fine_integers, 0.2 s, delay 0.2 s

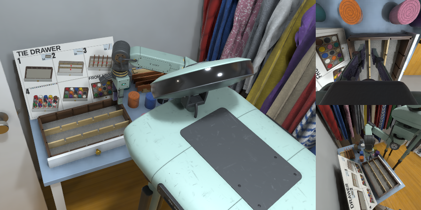R 585 -61 114, 0 1 -100, -97 23 0, 17. Base. Camera -184 469 1056, 49 -50 -72, -61 -78 12
58454,-6147,11416,-19476,24625,102,1701,0,0,0

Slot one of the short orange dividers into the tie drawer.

60949,-15766,11412,-19271,24763,-16,1700,4,-4,-1
